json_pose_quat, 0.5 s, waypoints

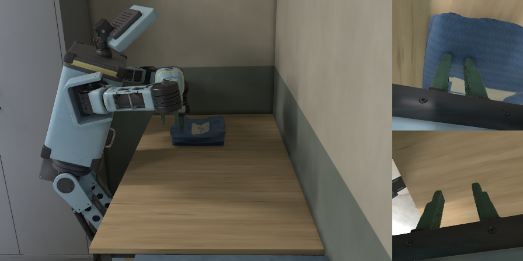R 340 -128 232, 1 8 -100, 98 -20 -1, 44. L 424 205 93, 1 -1 -100, 18 98 -1, 21. Base. Camera 213 -1871 831, 13 93 -34, 99 -15 -3
{"right": {"position": [0.340, -0.128, 0.232], "rotation": [0.029, -0.774, -0.631, -0.028], "gripper": 0.044}, "left": {"position": [0.424, 0.205, 0.093], "rotation": [0.003, 0.089, 0.996, -0.005], "gripper": 0.021}, "base": [0.000, 0.000, 0.000]}

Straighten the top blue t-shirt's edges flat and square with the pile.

{"left": {"position": [0.424, 0.204, 0.066], "rotation": [0.004, 0.089, 0.996, -0.005]}}
